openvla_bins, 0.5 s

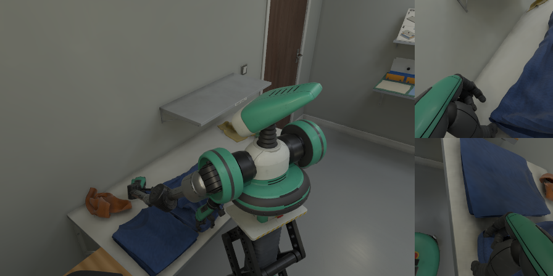R -6 444 1456, 17 82 55, -97 23 -5, 25, tips 15 19 124, 15 75 126, 6 44 74, -10 41 65, -21 39 59. L -364 294 1699, 1 56 83, 4 82 -56, 26, tips 15 -18 124, 15 -75 125, 7 -43 74, -10 -40 65, -22 -39 59. Base. Camera 1170, -2 -85 -53

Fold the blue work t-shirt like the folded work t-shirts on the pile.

128 110 118 128 130 129 68 128 128 128 128 128 128 128 128 128 128 128 128 128 128 128 126 114 117 128 128 128 67 128 128 128 128 128 128 128 128 128 128 128 129 128 128 128 128 128 128
